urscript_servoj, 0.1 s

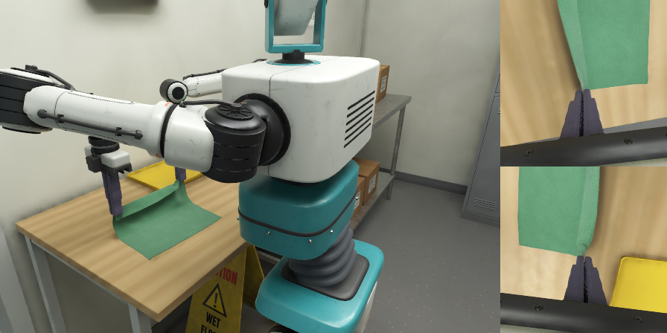R joints 89 26 -93 93 89 -87 -17, 478 -96 94, 1 0 -100, 99 -12 1, 2. L joints 102 26 -114 89 102 -72 -38, 499 129 80, 0 0 -100, -99 12 0, 2. Torso joints 398. Base. Camera -230 632 536, 49 -78 -38, -85 -53 -1
servoj([1.5596, 0.4597, -1.6189, 1.6145, 1.5496, -1.5190, -0.2947]) # right
rq_move(251) # right
servoj([1.7845, 0.4604, -1.9849, 1.5508, 1.7744, -1.2646, -0.6670]) # left
rq_move(250) # left
set_torso([0.398])
set_base([0.000, 0.000, 0.0000])

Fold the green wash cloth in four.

servoj([1.5712, 0.4802, -1.6126, 1.6979, 1.5606, -1.5322, -0.2312]) # right
rq_move(255) # right
servoj([1.8163, 0.4890, -2.0038, 1.6259, 1.7795, -1.2549, -0.6302]) # left
rq_move(253) # left
set_torso([0.397])
